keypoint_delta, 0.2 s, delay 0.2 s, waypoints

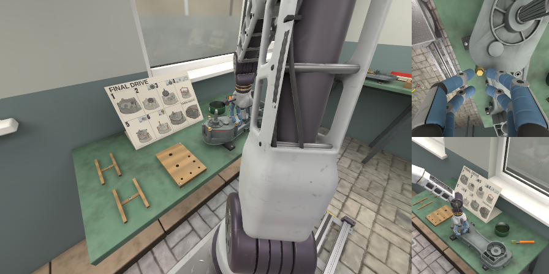R 159 365 554, 9 99 5, -47 -1 88, 20, tips 18 -18 146, 18 18 146, -18 17 147, -18 -18 146. Base. Head -39 40. Camera 490, 0 64 77, 100 0 0

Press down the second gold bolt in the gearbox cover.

R500500500495501509505501490t500504500i500494500m500494500r500504500 B500501500 E502500
